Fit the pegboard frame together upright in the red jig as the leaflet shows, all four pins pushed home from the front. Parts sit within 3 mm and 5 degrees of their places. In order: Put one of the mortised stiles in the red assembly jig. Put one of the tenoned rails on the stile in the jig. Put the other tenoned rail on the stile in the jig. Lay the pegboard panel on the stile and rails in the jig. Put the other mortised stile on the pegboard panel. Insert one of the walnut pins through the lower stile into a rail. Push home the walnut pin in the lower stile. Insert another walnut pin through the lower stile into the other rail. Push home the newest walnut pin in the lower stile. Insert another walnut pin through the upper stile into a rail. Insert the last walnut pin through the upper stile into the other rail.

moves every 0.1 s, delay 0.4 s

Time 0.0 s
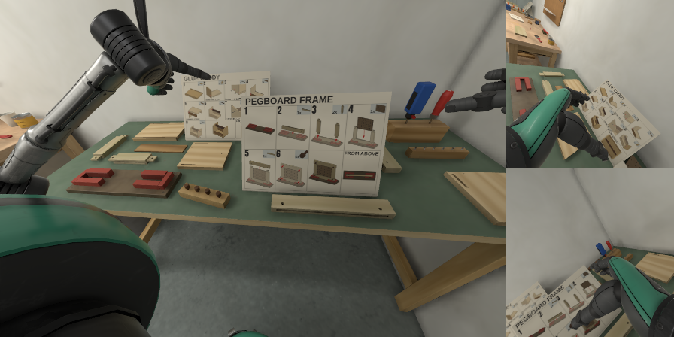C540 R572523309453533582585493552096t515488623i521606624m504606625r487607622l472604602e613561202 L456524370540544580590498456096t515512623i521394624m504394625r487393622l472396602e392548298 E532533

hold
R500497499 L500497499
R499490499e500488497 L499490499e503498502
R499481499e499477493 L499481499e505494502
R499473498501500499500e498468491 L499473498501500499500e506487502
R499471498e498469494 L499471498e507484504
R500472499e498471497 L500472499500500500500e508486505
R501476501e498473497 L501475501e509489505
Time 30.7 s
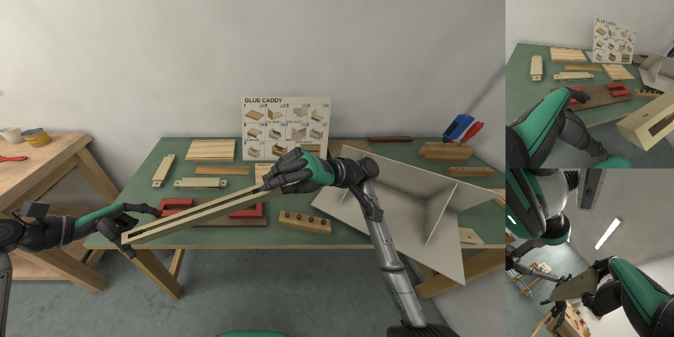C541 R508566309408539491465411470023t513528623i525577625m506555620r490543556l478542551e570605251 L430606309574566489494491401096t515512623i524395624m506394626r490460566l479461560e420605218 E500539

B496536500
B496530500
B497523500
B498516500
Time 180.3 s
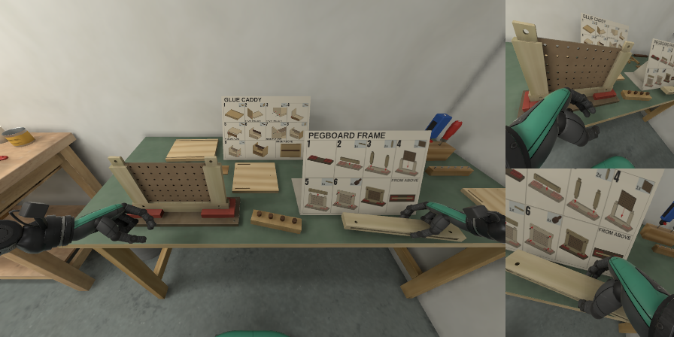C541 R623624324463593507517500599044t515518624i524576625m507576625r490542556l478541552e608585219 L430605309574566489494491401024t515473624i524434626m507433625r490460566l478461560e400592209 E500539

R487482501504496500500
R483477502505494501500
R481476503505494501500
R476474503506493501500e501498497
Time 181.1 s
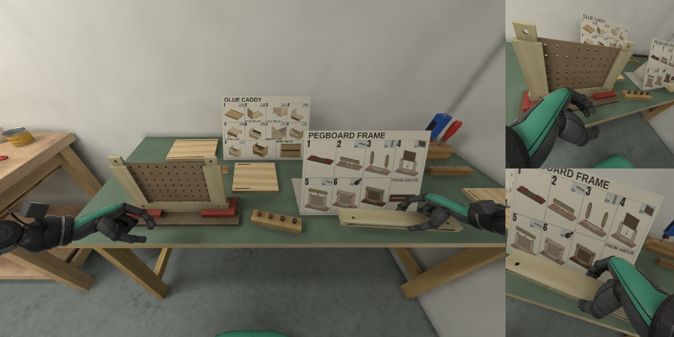C541 R614614326462592511507492599044t515518624i524576625m507576625r490542556l478541552e608585218 L430605309574566489494491401024t515473624i524434626m507433625r490460566l478461560e400592209 E500539

R462471507511490502500
R461472507512490502500
R461473507513491502500
R460473506513492502500
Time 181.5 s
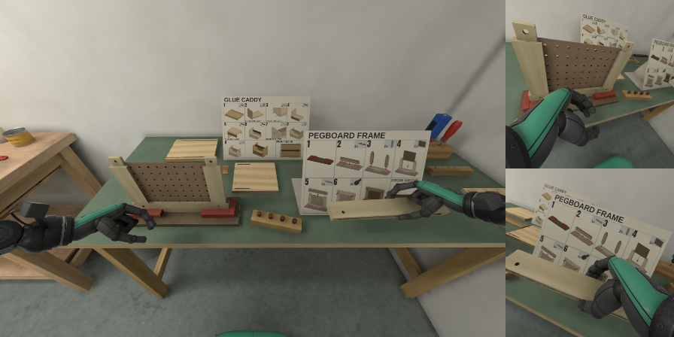C541 R600601328460590518494478597044t515518624i524576625m507576625r490542556l478541552e606587218 L430605309574566489494491401024t515473624i524434626m507433625r490460566l478461560e400592209 E500539

R460473506513492502500
R461473506514493502500
R461474506514494502500t505542484r500501499l500501499
R460473506514495502500
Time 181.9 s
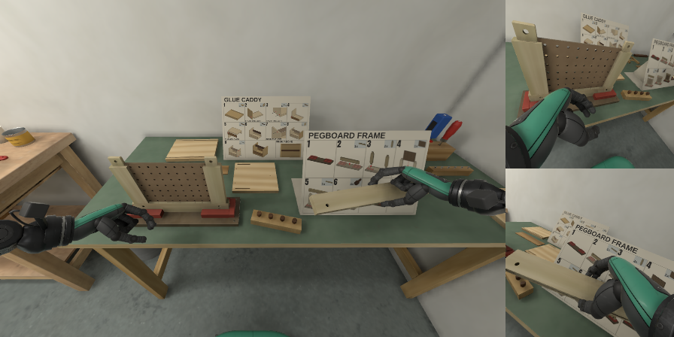C541 R584590331456585527482462591044t515518624i524576625m507576625r490542556l478541552e604590220 L430605309574566489494491401024t515473624i524434626m507433625r490460566l478461560e400592209 E500539

R460473506515495502500
R460473506515495502500
R461474506515496502500
R461474506516498503500
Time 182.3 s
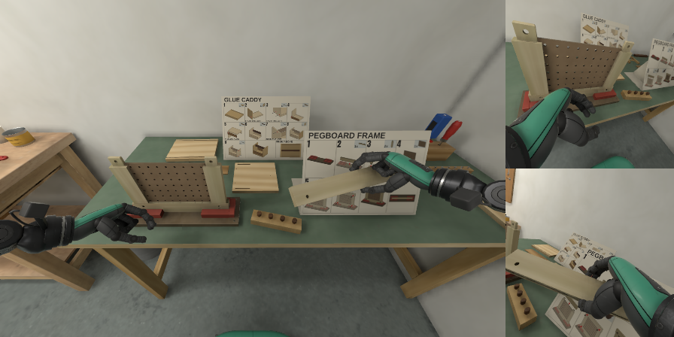C541 R568579335451578539475445580044t515518624i524576625m507576625r490543556l478542551e600593223 L430605309574566489494491401024t515473624i524434626m507433625r490460566l478461560e400592209 E500539

R461474506516499503500
R460473505516499503500
R460473505517499503500
R460474504518501504500
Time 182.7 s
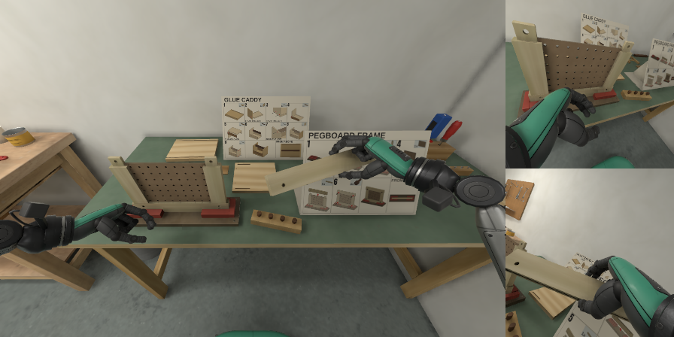C541 R551568338447567552472429564044t515518624i524576625m507576625r490543555l478542551e596597227 L430605309574566489494491401024t515473624i524434626m507433625r490460566l478461560e400592208 E500539

R460474504518502505500
R461475503518504505500
R462476502518505505500
R464478500518506506500
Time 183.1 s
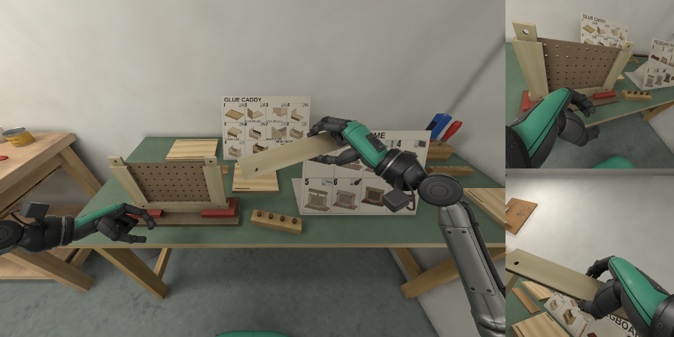C541 R535557340445551566475415546044t515518624i524576625m507576625r490543555l478542551e588601233 L430605309574566489494491401024t515473624i524434626m507433625r490460566l478461560e400592208 E500539

R467481499517507507500
R471486498516508507500
R474493497515510507500
R478507496513511508500
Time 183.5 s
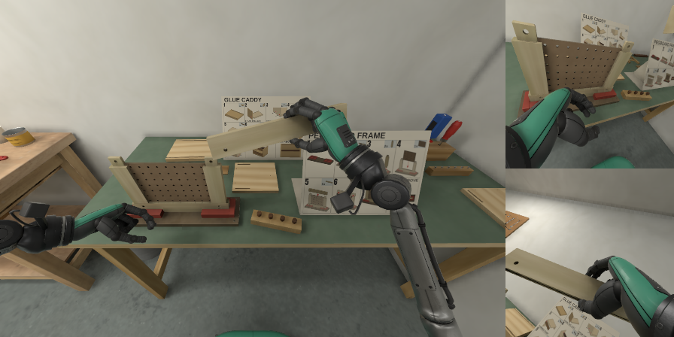C541 R520547342447529580483404524044t515518624i524576625m507576625r490543555l478542551e574607237 L430605309574566489494491401024t515473624i524434626m507433625r490460566l478461560e400592208 E500539

R482518494512511508500
R490516495508507505500
R497506498t506542485i497478495
R500500500500500501500
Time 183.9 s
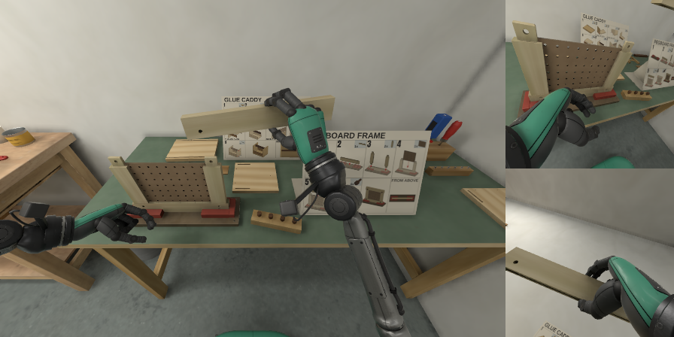C541 R510543342457506590495400505044t515518624i524576625m507576625r490543555l478542551e562609233 L430605309574566489494491401024t515473624i524434626m507433625r490460566l478461560e400592209 E500539

hold
hold
Rt504543484m498480494
B500504500
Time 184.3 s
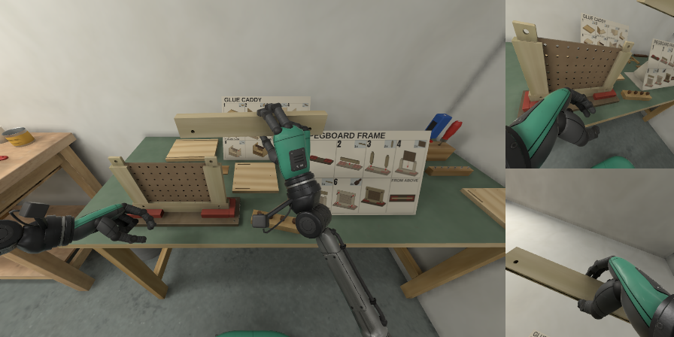C541 R507547341463498593500400498044t517517624i524576625m507576625r490543555l478542551e563609231 L430605309574566489494491401024t515473624i524434626m507433625r490460566l478461560e400592208 E500539

B499512500
B499521500
R495499500t502542484 B498529500
B498536501
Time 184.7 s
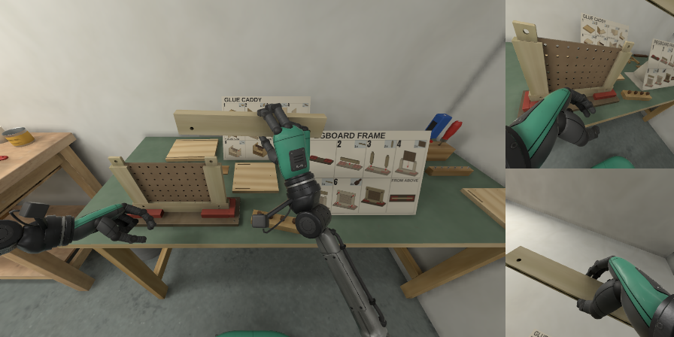C541 R507547341463499593500400498043t518517624i523576625m505575625r490543555l478542551e562609231 L430605309574566489494491401024t515473624i524434626m507433625r490460566l478461560e400592209 E500539

B497542501
B497547500
B497551500
B497553501
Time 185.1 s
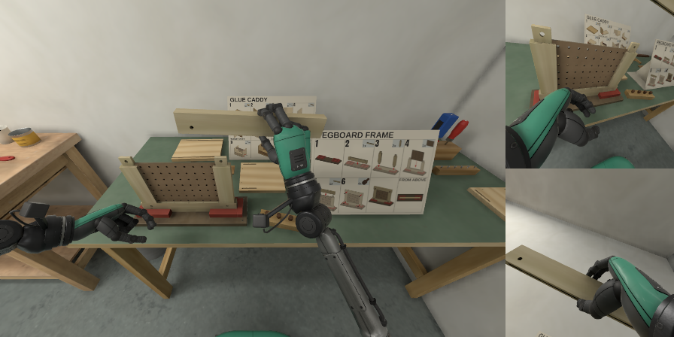C541 R507547341463499593500400499043t517517624i523576625m505575625r490543555l478542551e563609231 L430605309574566489494491401024t515473624i524434626m507433625r490460566l478461560e400592208 E500539

Rt502542484m501480493 B497553501
B497551500
B497548500
B497544500
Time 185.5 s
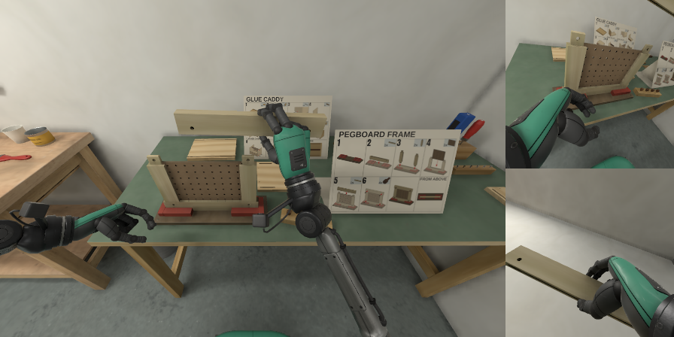C541 R507547341463499593500400498043t517517624i523576625m505576625r490543555l478542551e563609231 L430605309574566489494491401024t515473624i524434626m507433625r490460566l478461560e400592209 E500539

B497538501
B498531501
B499522500
B499514500
